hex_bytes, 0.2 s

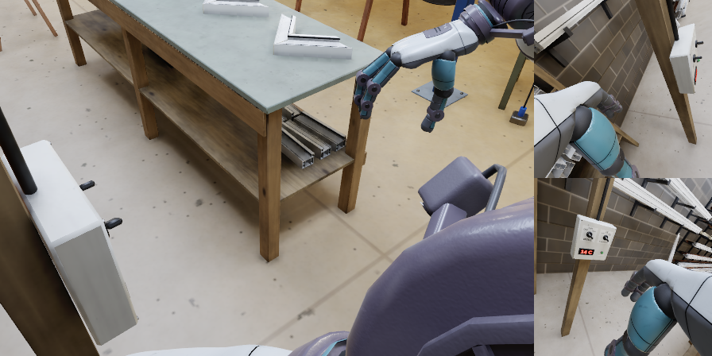R 221 439 656, -20 97 -15, -97 -19 13, 89, tips 21 3 153, 30 112 155, 6 113 154. L -43 318 80, 0 100 0, 99 0 -13, 119, tips 21 14 152, 30 -130 154, 6 -130 154. Camera 1785, 0 66 75, 100 0 0

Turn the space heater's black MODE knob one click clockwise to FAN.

8BD98F96F6A59247E16867FF84E7FF7FF7AE8008017A78007FF800800800800800000800800800800800800800800800
